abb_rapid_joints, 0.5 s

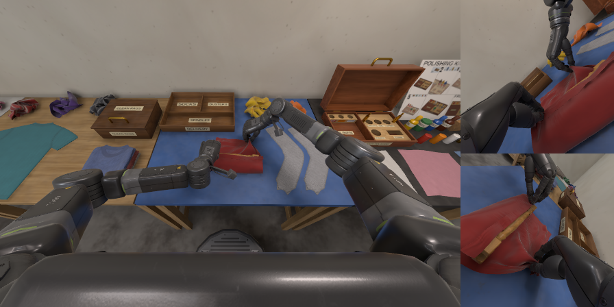R joints 62 21 -68 52 97 -63 -74, 565 -99 33, 8 0 -100, 1 100 0, 0, tips 17 44 125, 21 57 125, 3 50 127, -12 47 122, -27 48 110. L joints 48 34 -86 114 -12 -73 80, 461 62 64, 42 0 -91, -89 19 -41, 0, tips 14 -40 125, 20 -51 126, 4 -50 126, -12 -47 122, -28 -49 109. Torso joints 361. Base. Head 0 54. Camera 68 0 623, 58 0 -82, 0 -100 0
T_ROB_R: MoveAbsJ [61.8,21.3,-67.8,52.1,96.6,-63.5,-74.1], vmax, fine, tool0;
T_ROB_R: g_MoveTo 0.0;
T_ROB_R: Set_thumb [17.1,43.7,125.2];
T_ROB_R: Set_index [20.8,57.2,125.1];
T_ROB_R: Set_middle [3.4,50.0,127.0];
T_ROB_R: Set_ring [-12.4,47.3,121.8];
T_ROB_R: Set_little [-27.3,48.5,109.7];
T_ROB_L: MoveAbsJ [48.2,34.2,-86.3,114.2,-11.7,-73.0,80.5], vmax, fine, tool0;
T_ROB_L: g_MoveTo 0.0;
T_ROB_L: Set_thumb [14.4,-40.0,125.2];
T_ROB_L: Set_index [20.2,-50.6,125.7];
T_ROB_L: Set_middle [3.7,-49.5,125.7];
T_ROB_L: Set_ring [-12.3,-47.2,121.9];
T_ROB_L: Set_little [-27.9,-48.5,109.2];
Set_torso [361.5];
Set_base [0.0,0.0,0.0];
Set_head [0.0,54.5];

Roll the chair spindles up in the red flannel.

T_ROB_R: Set_thumb [17.1,66.7,115.5];
T_ROB_R: Set_index [20.2,47.3,121.5];
T_ROB_R: Set_middle [4.6,40.8,122.4];
T_ROB_R: Set_ring [-12.4,47.5,121.8];
T_ROB_R: Set_little [-27.2,48.5,109.7];
T_ROB_L: MoveAbsJ [49.3,35.7,-85.1,116.0,-8.1,-72.8,79.3], vmax, fine, tool0;
T_ROB_L: Set_thumb [17.0,-60.8,117.1];
T_ROB_L: Set_index [19.5,-37.4,120.7];
T_ROB_L: Set_middle [4.4,-43.8,122.7];
T_ROB_L: Set_ring [-12.3,-47.6,121.9];
T_ROB_L: Set_little [-27.8,-48.5,109.2];
Set_base [-0.1,0.0,0.0];
